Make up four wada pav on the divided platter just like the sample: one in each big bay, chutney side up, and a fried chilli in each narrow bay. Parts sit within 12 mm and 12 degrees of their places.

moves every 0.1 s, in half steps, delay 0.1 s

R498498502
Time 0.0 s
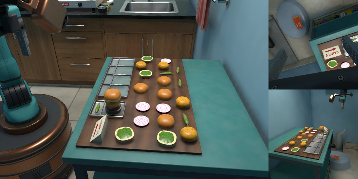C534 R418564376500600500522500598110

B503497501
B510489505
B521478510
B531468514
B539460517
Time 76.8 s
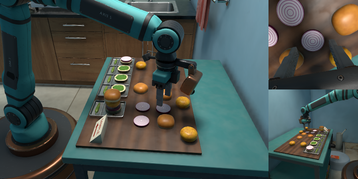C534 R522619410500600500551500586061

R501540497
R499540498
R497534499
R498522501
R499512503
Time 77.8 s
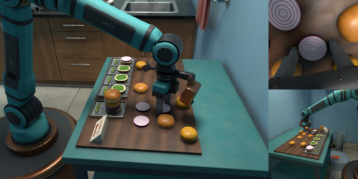C534 R522628409500600500551500586059

hold
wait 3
R498486501
R495472508
R484450528
R470436555
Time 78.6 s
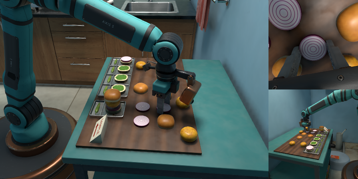C534 R522627409500600500551500586051

R452430591
R438434618
R427452636
R425472640
R424488643
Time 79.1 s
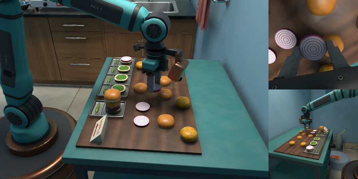C534 R512614428500600499551500586051

R424496643
R424498643
R423500641
R423510641
R426522637
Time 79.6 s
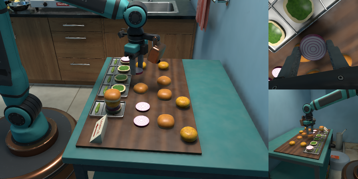C534 R497613458500600499551501586051

R434536623
R448542601
R466540564
R481534535
R493522511
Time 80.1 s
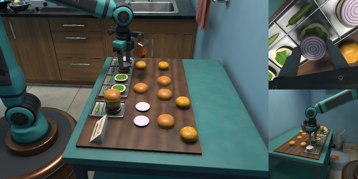C534 R484620482500600499551501586051

R497512502
hold
hold
R498498501
hold
hold
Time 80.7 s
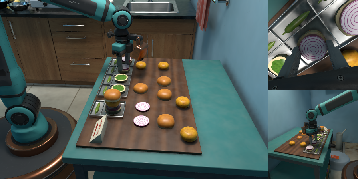C534 R483623483500600500551500586051

R499498498500500500516
hold
hold
hold
R497492499
R499482498
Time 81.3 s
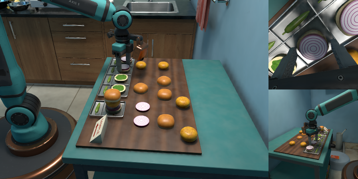C534 R483623483500600500551500586067

R503468482
R512454453
R521454418
R531462387
R536476365
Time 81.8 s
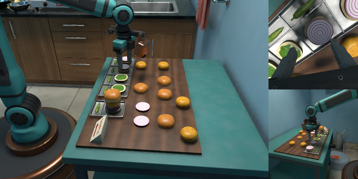C534 R486616475500600500551500586067

R539488354
R540494351
R540498351
R540498351
R539498351
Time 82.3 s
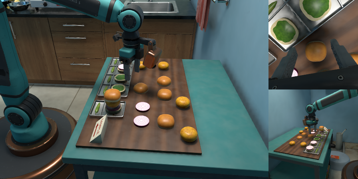C534 R494614444500600501551499586067

R539502354
R537510362
R529518385
R520522421
R511518456
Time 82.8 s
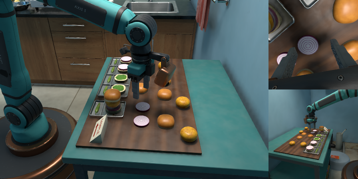C534 R502616416500600501551499586067

hold
R500502496
hold
hold
R498508501
R498520501
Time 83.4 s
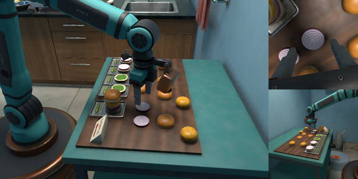C534 R503618412500600500551500586067

R498534501
R498542501
R498542501
R498536501
R498522501
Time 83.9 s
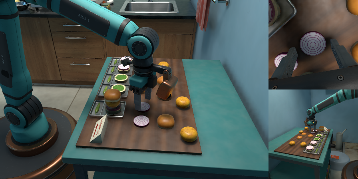C534 R503625412500600500551500586067

R498510501
hold
R498500501
R498498501500500500482
hold
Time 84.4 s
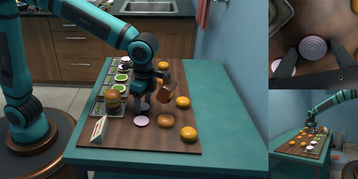C534 R503628412500600500551500586067

hold
hold
hold
hold
R498486504
R496474509
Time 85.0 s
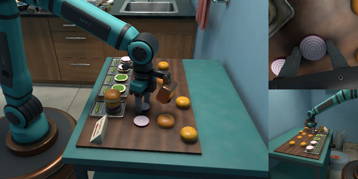C534 R503629412500600500551500586051

R484456533
R473446560
R455446597
R445454623
R437472637
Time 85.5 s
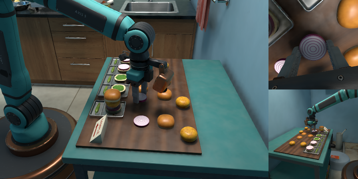C534 R500621420500600500551500586051

R436486643
R434496644
R435502638
R445510616
R459522587
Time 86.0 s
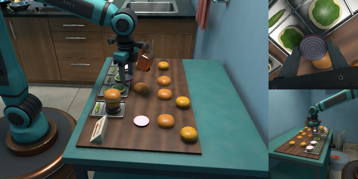C534 R486617450500600499551501586051

R475528552
R488530526
R495520508
R498512501
hold
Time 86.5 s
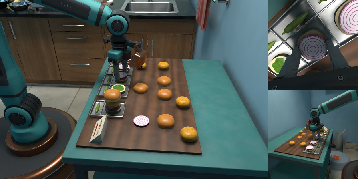C534 R481623461500600500551500586051

hold
hold
R498498501500500500516
hold
hold
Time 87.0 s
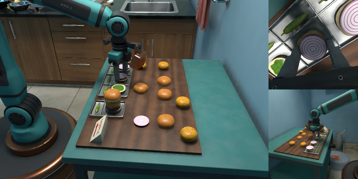C534 R481623461500600500551500586063

hold
R499496498
R499486498
R500474493
R505456474
R512442446
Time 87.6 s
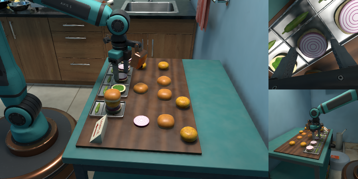C534 R481621461500600500551500586067

R525436409
R534442380
R539458363
R542476354
R541490353
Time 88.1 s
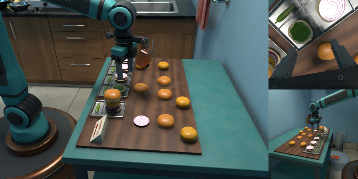C534 R488610440500600501551500586067

R542498352
R541506353
R541516353
R539530358
R536540372
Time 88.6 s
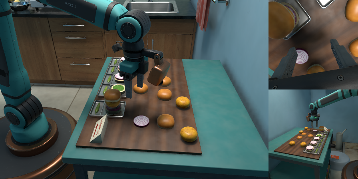C534 R497611409500600501551499586067

R525540406
R516534441
R507520473
hold
hold
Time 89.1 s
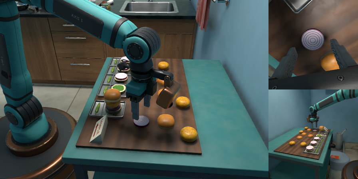C534 R501618392500600500551500586067

hold
hold
R499508503
R499520503
R499534503
R498542501
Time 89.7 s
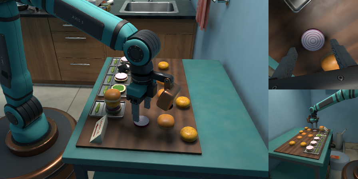C534 R501620392500600500551500586067

R497540502
R498534501
R499522503
R499512503
hold
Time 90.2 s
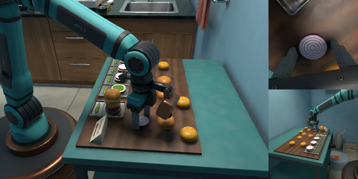C534 R501628392500600500551500586067

hold
R498498501500500500482
hold
hold
hold
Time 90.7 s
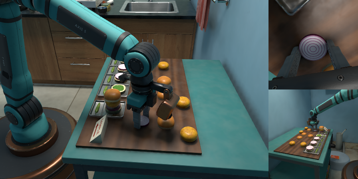C534 R501629392500600500551500586052

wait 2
R498486501
R498470504
R491446520
R480426540
R463408575
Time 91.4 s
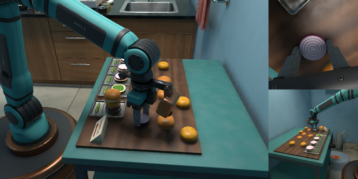C534 R501625393500600500551500586051

R450400604
R439404629
R434420639
R432456640
R434492637502500499500
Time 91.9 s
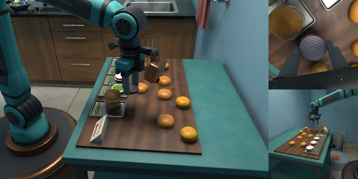C534 R491606414500600499551500586051

R442532622
R452556603
R468568568
R482570536
R491562512
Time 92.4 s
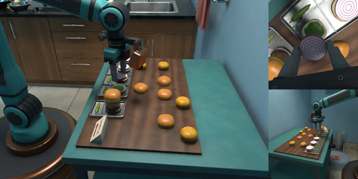C534 R480611438500600500551500586051

R496552505
R498538501
R498526501
R498516501
hold
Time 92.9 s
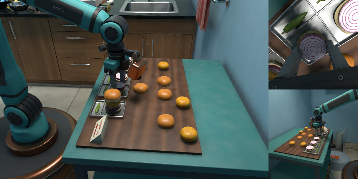C534 R479622439500600500551500586051

hold
hold
hold
R499498498500500500516
hold
hold
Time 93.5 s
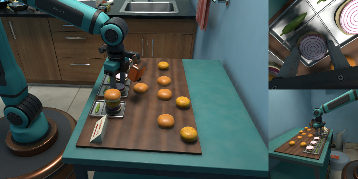C534 R479623439500600500551500586063

R498498501
R498492501
R498482501
R507468508500498500500
R520460523500494500500
R545460545500488500500
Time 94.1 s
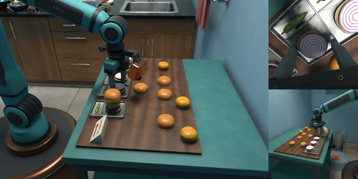C534 R479621439500600500551500586067

R572472572500482500500
R594486592500478500500
R606494605500476500500
R611498611500474500500
R612498613502474499500
